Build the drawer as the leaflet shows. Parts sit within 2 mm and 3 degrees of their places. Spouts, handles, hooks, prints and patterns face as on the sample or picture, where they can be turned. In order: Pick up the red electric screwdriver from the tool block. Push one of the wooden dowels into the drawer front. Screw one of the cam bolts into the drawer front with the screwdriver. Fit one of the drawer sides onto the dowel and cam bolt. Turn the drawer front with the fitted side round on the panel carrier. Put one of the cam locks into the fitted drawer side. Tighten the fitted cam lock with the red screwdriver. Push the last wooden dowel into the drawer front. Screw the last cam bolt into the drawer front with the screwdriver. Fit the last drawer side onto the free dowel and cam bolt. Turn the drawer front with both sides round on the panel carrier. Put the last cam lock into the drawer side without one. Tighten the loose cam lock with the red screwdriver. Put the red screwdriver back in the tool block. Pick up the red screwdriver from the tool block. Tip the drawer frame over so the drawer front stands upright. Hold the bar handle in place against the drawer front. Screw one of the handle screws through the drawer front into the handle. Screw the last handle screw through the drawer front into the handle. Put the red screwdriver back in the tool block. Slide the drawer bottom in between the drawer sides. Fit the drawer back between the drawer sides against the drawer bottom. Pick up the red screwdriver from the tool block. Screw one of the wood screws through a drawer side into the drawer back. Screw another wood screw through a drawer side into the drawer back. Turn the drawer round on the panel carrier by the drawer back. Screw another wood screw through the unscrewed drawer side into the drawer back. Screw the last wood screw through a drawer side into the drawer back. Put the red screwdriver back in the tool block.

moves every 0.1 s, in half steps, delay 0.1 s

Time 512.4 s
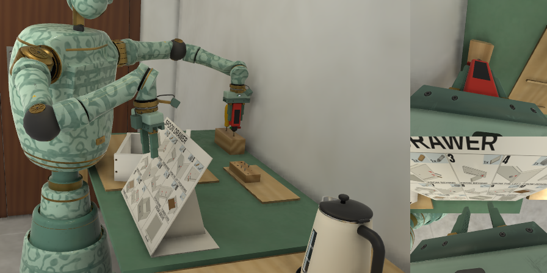C516 R468608563512599501555495417040e404579527 L545624745501600500405501469042e475552760

L499422494
L499422473500502500500
Re502500501 L499436444500506500500e508466484
L502462412498510499500e518474474
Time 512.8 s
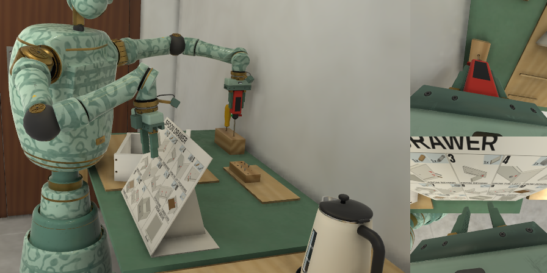C516 R468608564512599501555495417040e404579527 L544609744501600501405502470042e474546760

L502488395500512500500e529486461
L502502387500514500500e534492453
L503504386500516500500
L504504384500520500500
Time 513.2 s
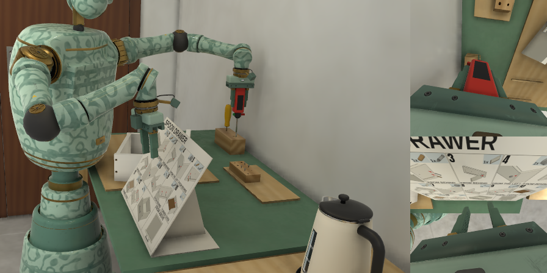C516 R468608563512599501555495417040e404579527 L545605723502600501402502478042e479543753

L506504385500522500500
L506504388500522500500
L506504388500524500500
L504504387500526500500
